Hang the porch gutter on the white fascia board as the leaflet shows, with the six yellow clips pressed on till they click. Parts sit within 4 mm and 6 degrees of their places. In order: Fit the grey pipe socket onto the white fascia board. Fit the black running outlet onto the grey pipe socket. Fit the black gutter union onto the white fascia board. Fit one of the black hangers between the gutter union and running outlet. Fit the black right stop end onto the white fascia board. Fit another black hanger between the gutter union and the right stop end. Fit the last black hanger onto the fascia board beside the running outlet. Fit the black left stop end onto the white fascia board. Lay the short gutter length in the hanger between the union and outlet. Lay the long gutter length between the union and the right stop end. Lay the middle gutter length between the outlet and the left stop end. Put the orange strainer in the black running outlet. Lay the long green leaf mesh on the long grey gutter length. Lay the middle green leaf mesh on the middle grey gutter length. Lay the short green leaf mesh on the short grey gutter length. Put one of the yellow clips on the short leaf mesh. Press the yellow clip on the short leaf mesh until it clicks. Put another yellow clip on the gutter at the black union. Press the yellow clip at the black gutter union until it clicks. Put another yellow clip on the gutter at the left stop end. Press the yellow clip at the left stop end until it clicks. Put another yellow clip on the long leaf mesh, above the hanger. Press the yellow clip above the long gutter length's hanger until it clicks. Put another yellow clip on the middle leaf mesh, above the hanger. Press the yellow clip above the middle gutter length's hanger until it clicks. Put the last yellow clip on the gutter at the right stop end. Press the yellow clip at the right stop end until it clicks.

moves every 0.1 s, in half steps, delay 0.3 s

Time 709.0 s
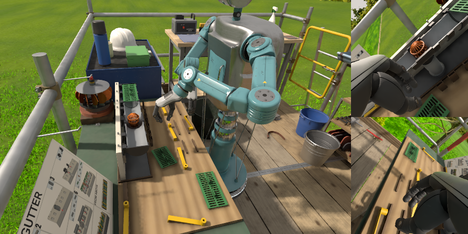C534 R526639477498600508499508400033t515523624i524571625m506570625e517620562 L494626434499600501597501525018t515469624i524437625m506437625e573579390

Le509554518
Le508556521
Le505556524
Le505560529
Le504562536
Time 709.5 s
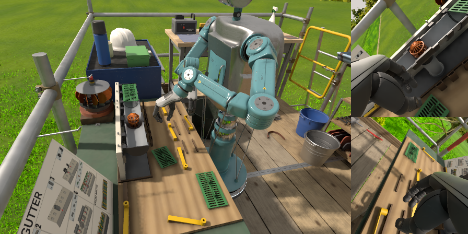C534 R526639477498600508499508400033t515523624i524571625m506570625e517620562 L494626434499600501597501524018t515469624i524437625m506437625e574586392

Le502564541
Le498564547
Le497564555
Le496546544
hold
